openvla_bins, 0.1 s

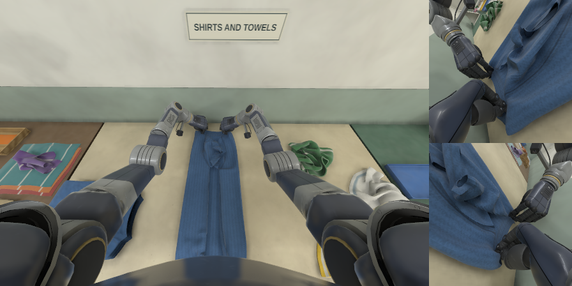R 73 -63 862, 1 33 94, -100 -1 1, 0, tips 13 63 114, 21 46 122, 3 50 122, -13 49 122, -28 51 109. L -77 -71 864, 1 33 94, -100 -1 1, 0, tips 15 -54 122, 24 -50 126, 5 -50 127, -13 -47 121, -28 -49 109. Base. Head 0 54. Camera 1482, 0 -58 -82

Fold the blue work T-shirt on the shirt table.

128 129 129 127 128 128 0 128 128 128 128 128 128 128 128 128 128 128 128 128 128 128 128 127 129 128 129 127 0 128 128 128 128 128 128 128 128 128 128 128 128 128 128 128 128 128 128 128 128
